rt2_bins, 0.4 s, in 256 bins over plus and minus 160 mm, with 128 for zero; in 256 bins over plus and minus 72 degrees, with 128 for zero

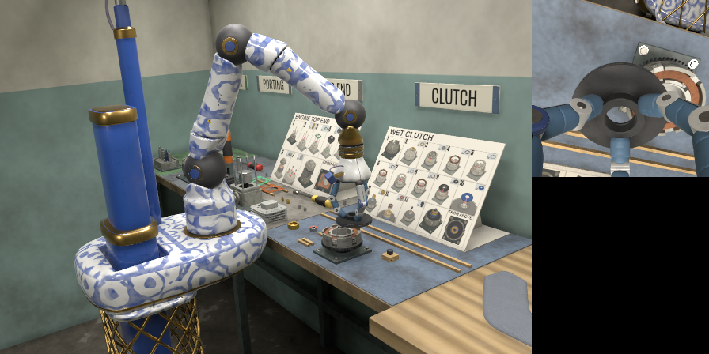R 332 -279 133, 0 -1 -100, 26 97 -1, 35, tips 0 -25 146, 22 13 146, -23 13 146. Base. Camera -453 -1221 580, 48 84 -27, 86 -51 -8

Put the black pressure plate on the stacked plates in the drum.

0 133 169 122 128 128 128 219 128 128 128 128 128 128 128 128 128 128 128 128
